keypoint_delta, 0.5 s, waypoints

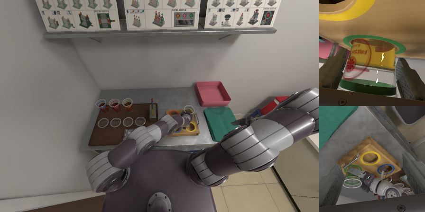R 454 621 264, -32 93 17, -49 -1 -87, 94. L 260 833 521, 35 60 72, -90 1 43, 77. Base. Camera 928, 0 81 59, 100 0 0

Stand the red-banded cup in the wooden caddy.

R500500499 L501501500488500504508501494 B500500500
